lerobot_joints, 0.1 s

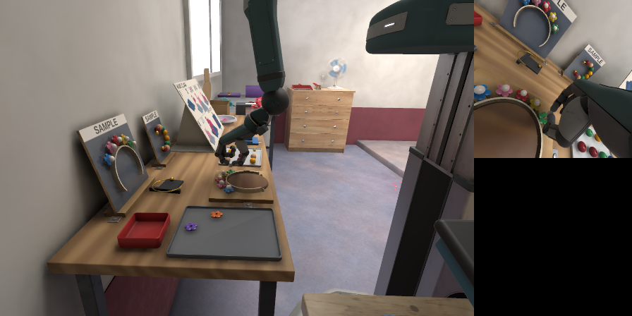R joints 10 76 117 -52 0, 479 -59 39, 5 -1 -100, 98 -17 5, 1, tips 17 34 106, 18 56 108, 6 43 69. Torso joints 864. Base. Camera 340 659 327, 15 -93 -34, -99 -17 1
{"j1.pos": 10.1, "j2.pos": 75.6, "j3.pos": 116.6, "j4.pos": -52.2, "j5.pos": -0.2, "grip.pos": 1, "thumb_x.pos": 17.4, "thumb_y.pos": 34.1, "thumb_z.pos": 106.3, "index_x.pos": 18.5, "index_y.pos": 56.1, "index_z.pos": 108.3, "middle_x.pos": 6.3, "middle_y.pos": 43.3, "middle_z.pos": 68.8, "t1.pos": 863.9, "forward.pos": 0.0, "left.pos": 0.0, "turn_left.pos": 0.0}

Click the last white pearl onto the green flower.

{"j1.pos": 10.0, "j2.pos": 76.0, "j3.pos": 116.3, "j4.pos": -52.2, "j5.pos": -0.2, "grip.pos": 0, "thumb_x.pos": 17.5, "thumb_y.pos": 35.1, "thumb_z.pos": 105.5, "index_x.pos": 18.6, "index_y.pos": 54.0, "index_z.pos": 107.2, "middle_x.pos": 6.2, "middle_y.pos": 43.3, "middle_z.pos": 68.7, "t1.pos": 863.9, "forward.pos": -0.1, "left.pos": 0.0, "turn_left.pos": 0.0}
